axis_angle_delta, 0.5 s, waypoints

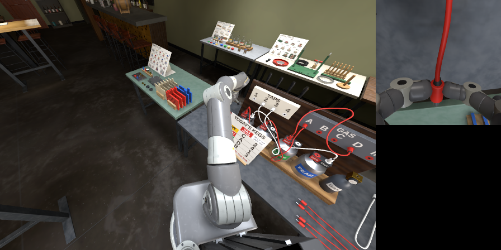R 746 -325 955, 24 6 -97, -28 96 -1, 11, tips 0 -20 157, 30 94 176, 0 15 159, -30 95 176. Base. Camera 16 141 1670, 62 -12 -77, -19 -98 0

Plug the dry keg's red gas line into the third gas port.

position: -6.4 -3.7 10.6; rotation: -0.37 -0.04 -0.93 11.2; gripper: 0.0; thumb: 0.0 1.3 -0.7; index: 0.0 0.0 0.0; middle: 0.0 -2.2 -1.4; ring: 0.0 0.0 0.0
base: 0.0 0.0 0.0
